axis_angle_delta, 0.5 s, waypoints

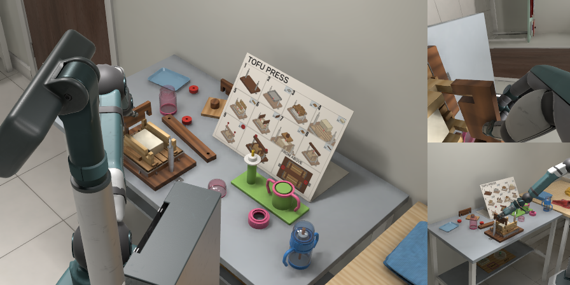R 351 -679 955, -26 -62 -74, 91 -41 2, 7, tips 15 37 125, 21 58 126, 4 59 125. Base. Camera -414 675 2137, 26 -72 -65, -94 -35 1

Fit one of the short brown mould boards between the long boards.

position: 0.0 0.0 -1.3; rotation: -0.27 -0.39 0.88 0.2; gripper: 0.0; thumb: 0.3 1.8 -0.7; index: -0.1 -1.3 -0.4; middle: 0.0 -0.6 -0.2
base: 0.0 0.0 0.0
